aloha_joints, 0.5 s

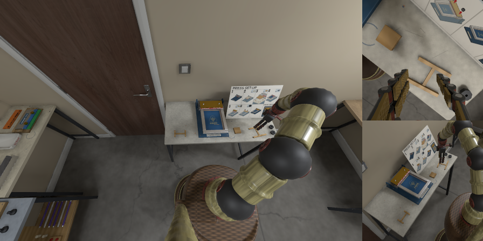R joints 39 38 38 66 1 39 -87, 548 -412 967, 1 1 -100, 74 -67 0, 59. Torso joints 421. Base. Camera 45 189 1895, 48 2 -87, 5 -100 0
[0.679, 0.663, 0.657, 1.144, 0.020, 0.674, -1.526, 0.45, 0.421, 0.000, 0.000, 0.000]

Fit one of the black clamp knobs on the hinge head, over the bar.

[0.838, 0.915, 0.525, 0.900, 0.011, 0.793, -1.354, 0.42, 0.421, 0.000, 0.000, 0.000]
